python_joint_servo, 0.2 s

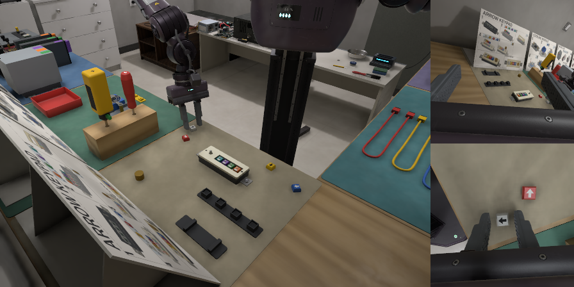R joints 30 89 -52 138 -60 -17 -93, 318 -262 25, 18 17 -97, 70 -72 0, 32. L joints -7 76 7 99 -27 52 -95, 527 300 273, 44 -90 -7, -82 -43 39, 110. Torso joints 684. Camera 1012 -11 501, -77 -20 -60, -25 97 0
right.servo_j([0.519, 1.557, -0.908, 2.402, -1.051, -0.294, -1.617])
right.gripper.move(0.032)
left.servo_j([-0.115, 1.334, 0.117, 1.725, -0.475, 0.916, -1.664])
left.gripper.move(0.110)
torso.move(0.684)

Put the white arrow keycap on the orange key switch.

right.servo_j([0.512, 1.547, -0.915, 2.392, -1.042, -0.305, -1.628])
left.servo_j([-0.116, 1.334, 0.118, 1.725, -0.475, 0.916, -1.664])
